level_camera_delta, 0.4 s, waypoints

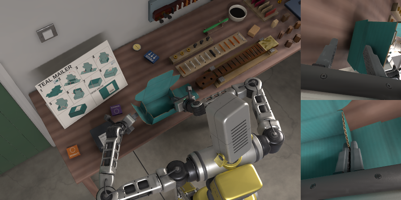R 140 1607 804, -51 64 58, 83 18 53, 2. L -76 1536 654, 35 69 63, 61 -68 40, 51. Base. Camera 1638, 1 90 44, 100 -1 0

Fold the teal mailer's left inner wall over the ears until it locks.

R496500498508500489498 L541522526510500485501 B500500500
